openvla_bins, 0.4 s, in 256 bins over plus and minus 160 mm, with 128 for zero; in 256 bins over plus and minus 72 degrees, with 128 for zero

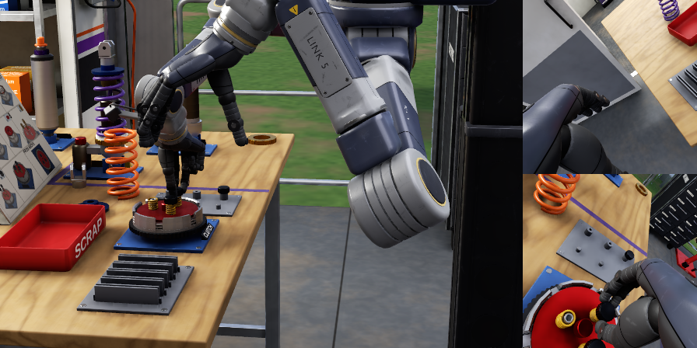R -165 28 1690, 1 96 30, 22 -29 93, 22, tips 14 28 124, 24 64 125, 7 65 126, -10 40 59, -22 40 53. L -85 -49 1121, 1 96 29, 99 3 -14, 96, tips 15 12 123, 21 -106 124, 4 -106 125, -13 -107 122, -28 -104 102. Base. Camera 603, -1 -96 -29

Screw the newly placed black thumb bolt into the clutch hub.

128 128 129 128 59 107 75 128 127 128 127 130 128 128 131 128 128 128 130 128 127 129 128 128 128 128 128 128 255 128 128 128 128 128 128 128 128 128 128 128 128 128 128 128 128 128 128
